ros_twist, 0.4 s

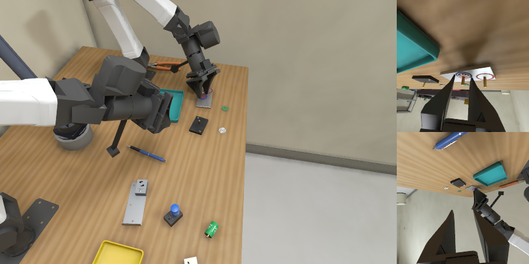R 278 48 136, 32 75 -58, -93 38 -1, 41. L 315 315 22, 52 -29 -80, 49 87 1, 33. Camera 479 -326 597, -16 62 -77, 95 30 4

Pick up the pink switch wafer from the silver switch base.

right_twist: {linear: {x: 0.000, y: 0.000, z: 0.000}, angular: {x: 0.00, y: 0.00, z: 0.00}}
right_gripper: {position: 0.041}
left_twist: {linear: {x: 0.001, y: 0.000, z: 0.000}, angular: {x: 0.00, y: -0.01, z: 0.00}}
left_gripper: {position: 0.027}
